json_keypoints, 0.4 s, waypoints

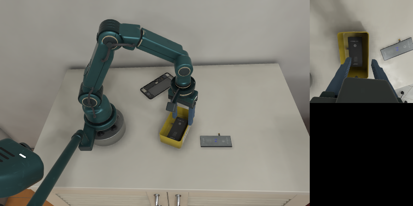R 285 -12 86, 0 0 -100, 87 -49 0, 48. Camera 267 -475 732, -9 63 -77, 100 5 -8
{"arm": {"points": [285.2, -12.1, 205.7, 255.7, 4.3, 85.7, 315.0, -28.9, 85.8]}}

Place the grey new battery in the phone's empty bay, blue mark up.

{"arm": {"points": [371.8, -42.8, 192.1, 355.1, -5.6, 72.2, 387.6, -79.8, 72.0]}}
